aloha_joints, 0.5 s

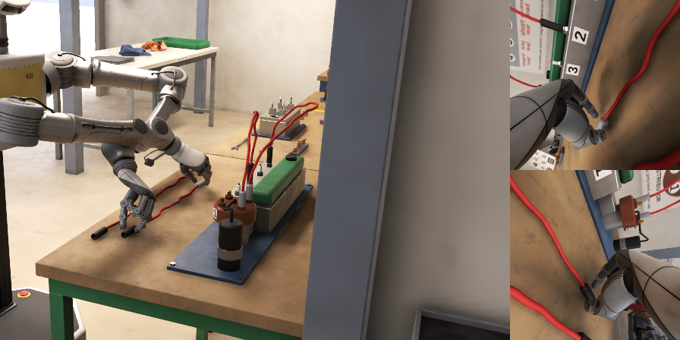R joints 81 42 -84 100 -138 98 -116, 633 -182 23, 0 -59 -81, 100 -1 0, 14, tips 15 30 134, 17 72 135, 6 48 81, -11 43 71. L joints 74 50 -94 117 33 -99 78, 636 235 24, 0 60 -80, -100 0 0, 13, tips 15 -30 134, 17 -72 135, 7 -47 80, -11 -44 71. Torso joints 645. Base. Camera 1415 -1452 673, -31 90 -31, 94 35 6
[1.291, 0.873, -1.633, 2.044, 0.576, -1.733, 1.353, 0.13, 0.015, -0.030, 0.134, 0.017, -0.072, 0.135, 0.007, -0.047, 0.080, -0.011, -0.044, 0.071, 1.418, 0.736, -1.466, 1.745, -2.417, 1.711, -2.026, 0.13, 0.015, 0.030, 0.134, 0.017, 0.072, 0.135, 0.006, 0.048, 0.081, -0.011, 0.043, 0.071, 0.645, 0.000, 0.000, 0.000]

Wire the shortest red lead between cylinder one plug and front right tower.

[1.275, 0.866, -1.641, 2.030, 0.558, -1.722, 1.357, 0.00, 0.017, -0.039, 0.134, 0.017, -0.063, 0.135, 0.007, -0.047, 0.081, -0.011, -0.043, 0.072, 1.405, 0.727, -1.475, 1.735, -2.432, 1.700, -2.017, 0.00, 0.017, 0.037, 0.134, 0.017, 0.062, 0.136, 0.006, 0.047, 0.081, -0.011, 0.043, 0.071, 0.645, 0.000, 0.000, 0.000]
